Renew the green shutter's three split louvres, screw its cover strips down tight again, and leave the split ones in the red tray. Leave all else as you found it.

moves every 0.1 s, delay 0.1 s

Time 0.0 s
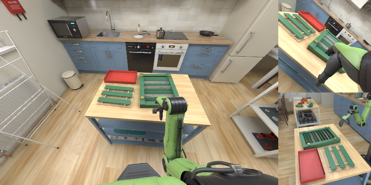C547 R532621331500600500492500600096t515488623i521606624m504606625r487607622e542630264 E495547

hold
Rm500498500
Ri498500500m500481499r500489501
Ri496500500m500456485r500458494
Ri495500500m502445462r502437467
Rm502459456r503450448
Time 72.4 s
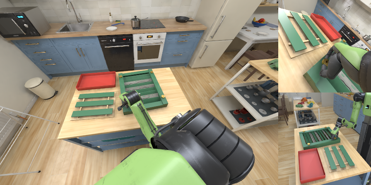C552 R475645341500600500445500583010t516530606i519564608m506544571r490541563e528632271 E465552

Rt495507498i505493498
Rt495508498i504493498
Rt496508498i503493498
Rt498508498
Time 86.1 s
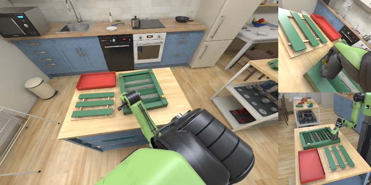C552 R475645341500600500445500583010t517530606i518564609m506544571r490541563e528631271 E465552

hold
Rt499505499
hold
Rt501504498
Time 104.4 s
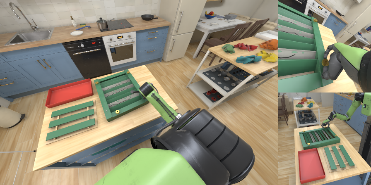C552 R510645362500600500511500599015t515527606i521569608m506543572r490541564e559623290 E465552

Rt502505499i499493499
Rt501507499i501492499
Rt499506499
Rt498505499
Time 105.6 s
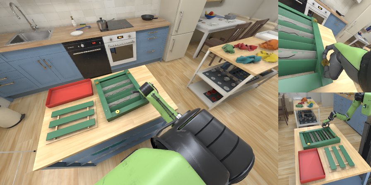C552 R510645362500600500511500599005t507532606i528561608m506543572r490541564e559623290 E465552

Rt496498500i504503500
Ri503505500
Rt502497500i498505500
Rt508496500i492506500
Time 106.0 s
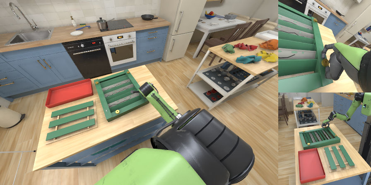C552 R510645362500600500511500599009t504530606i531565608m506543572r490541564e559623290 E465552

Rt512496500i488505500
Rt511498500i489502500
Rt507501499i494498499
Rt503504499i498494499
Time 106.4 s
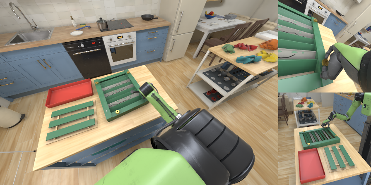C552 R510645362500600500511500599014t517527606i518569608m506543572r490541564e559623290 E465552

Rt501507498i501492498
Rt499506499i501493499
hold
Rt497505499i502495499
Rt496505498i503494498
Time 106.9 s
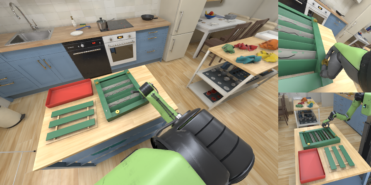C552 R510645362500600500511500599010t516530606i518565608m506543572r490541564e559623290 E465552

Rt495506498i504494498
Rt495507498i504493498
Rt496508498i504493498
Rt497508498i503493498
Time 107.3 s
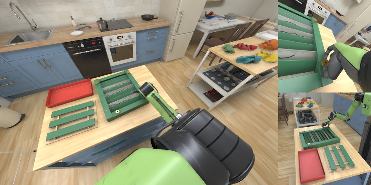C552 R510645362500600500511500599008t510531607i525563608m506543572r490541564e559623290 E465552

Rt498508498i502493498
Rt497502500i503499500
Rt496499500i504502500
Rt496497500i503504500
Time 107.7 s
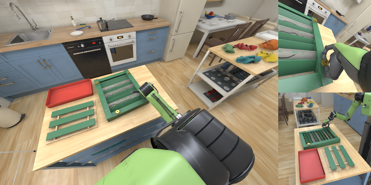C552 R510645362500600500511500599005t505532607i530561608m506543572r490541564e559623290 E465552

Rt500497500i500505500
Rt506496500i495505500
Rt512496500i490505500
Rt512497500i488504500
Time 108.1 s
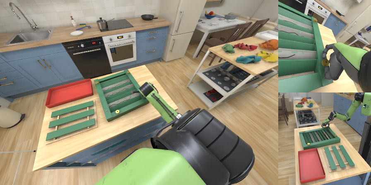C552 R510645362500600500511500599013t509528607i526568608m506543572r490541564e559623290 E465552

Rt508500499i492500499
Rt504503499i497496499
Rt501506499i499492499
Rt500507499i500492499
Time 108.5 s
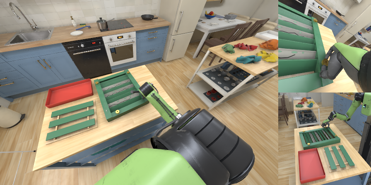C552 R510645362500600500511500599011t517529606i518566607m506543572r490541564e559623290 E465552

Rt499505499i501494499
Rt498505498i502495498
Rt497505498i503495498
Rt496506498i504494498
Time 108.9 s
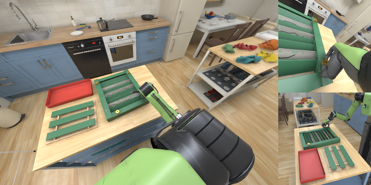C552 R510645362500600500511500599009t516530606i519565608m506543572r490541564e559623290 E465552

Rt495506498i504494498
Rt495507498i504493498
Rt496508498i503493498
Rt497508498i502493498
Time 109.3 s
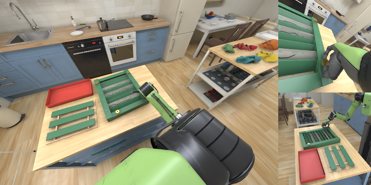C552 R510645362500600500511500599007t509531606i526563608m506543572r490541564e559623290 E465552

Rt499508498i501493498
Rt496500500i503500500
Rt496498500i504504500
Rt498497500i502505500
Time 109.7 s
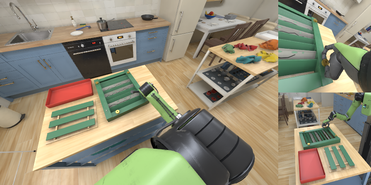C552 R510645362500600500511500599006t504532606i530562608m506543572r490541564e559623290 E465552

Rt503496500i497506500
Rt509496500i491505500
Rt513496500i488504500
Rt511498500i491502500
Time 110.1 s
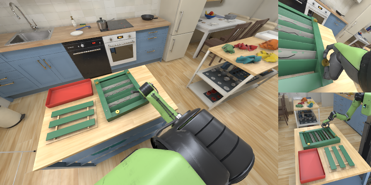C552 R510645362500600500511500599014t512527606i523569608m506543572r490541564e559623290 E465552

Rt506501499i495498499
Rt502505499i499494499
Rt500507498i500491498
Rt499506499i501493499
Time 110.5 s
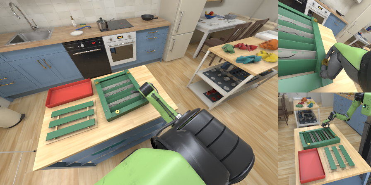C552 R510645362500600500511500599010t517529606i518565607m506543572r490541564e559623290 E465552

Rt498505499
Rt497505499i502495499
Rt496505498i504494498
Rt496506498i505494498
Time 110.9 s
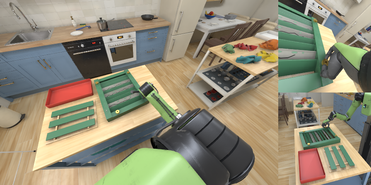C552 R510645362500600500511500599009t515530606i520565608m506543572r490541564e559623290 E465552

Rt495507498i504493498
Rt496508498i503493498
Rt496508498i502493498
Rt498508498i501493498
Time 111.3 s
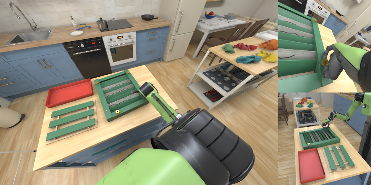C552 R510645362500600500511500599007t508531606i527562608m506543572r490541564e559623290 E465552

Rt497502500i503499500
Rt496499500i504503500
Rt497497500
Rt501496500i500505500
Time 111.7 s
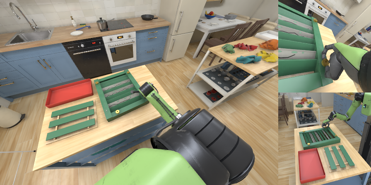C552 R510645362500600500511500599007t503531606i531563608m506543572r490541564e559623290 E465552

Rt507496500i493506500
Rt512496500i489505500
Rt512497500i489503500
Rt507500499i493499499
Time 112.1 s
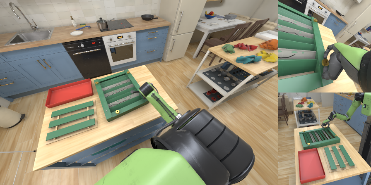C552 R510645362500600500511500599015t514526606i521569608m506543572r490541564e559623290 E465552

Rt503504499i497495499
Rt501507498i500492498
Rt500506499i501492499
Rt499505499
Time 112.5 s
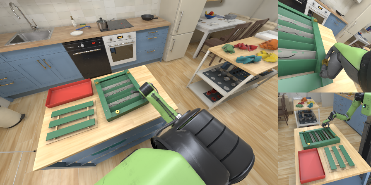C552 R510645362500600500510500599010t517529606i518565608m506543572r490541564e559623290 E465552

Rt498505499i502495499
Rt496505499i503495498
Rt496506498i504494498
Rt495506498i504494498
Rt496507498i504493498
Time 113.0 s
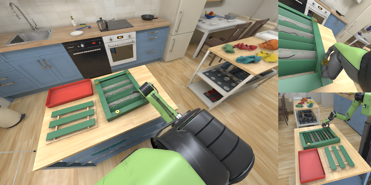C552 R510645362500600500511500599009t513530606i522564608m506543572r490541564e559623290 E465552

Rt496508498i503493498
Ri502493498
Rt497502500i503498500
Rt496500500i503501500
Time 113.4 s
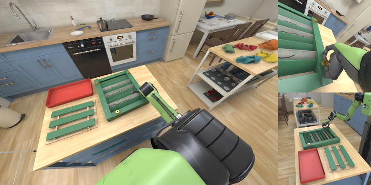C552 R510645362500600500511500599005t507532606i528561608m506543572r490541564e559623290 E465552

Rt496498500i504504500
Rt499497500i501505500
Rt505496500i496506500
Rt510496500i490505500
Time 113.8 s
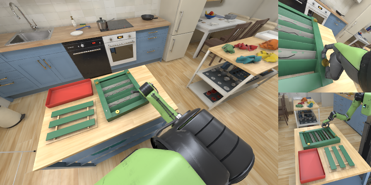C552 R510645362500600500511500599009t504530606i531565608m506543572r490541564e559623290 E465552

Rt512497500i488504500
Rt509499499i491501499
Rt505502499i496497499
Rt502505499i499493499
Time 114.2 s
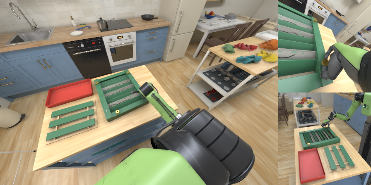C552 R510645362500600500511500599015t517527606i518569608m506543572r490541564e559623290 E465552

Rt501507499i501491499
Rt499505499
Rt498505499
Rt497505499i503495498
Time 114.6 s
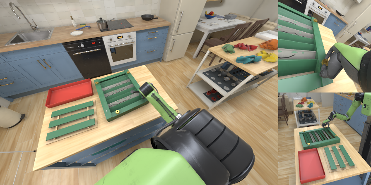C552 R510645362500600500511500599010t517530606i518565608m506543572r490541564e559623290 E465552

Rt496506498i504494498
Rt496506498i505494498
Rt496507498i504493498
Rt496508498i503493498
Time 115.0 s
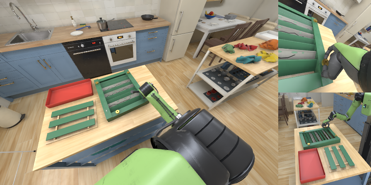C552 R510645362500600500511500599009t512530606i524564608m506543572r490541564e559623290 E465552

Rt497508498i502493498
Rt498508498
Rt497501500i503500500
Rt496498500i504503500
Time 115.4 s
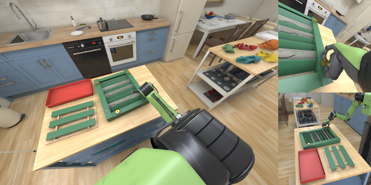C552 R510645362500600500511500599005t506533606i529561608m506543572r490541564e559623290 E465552

Ri503504500
Rt502496500i498506500
Rt508496500i492506500
Rt512496500i488505500
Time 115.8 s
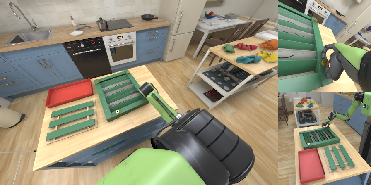C552 R510645362500600500511500599011t505529606i530566608m506543572r490541564e559623290 E465552

Rt511498499i490502499
Rt507501499i494498499
Rt503504499i498494499
Rt501507499i500492499
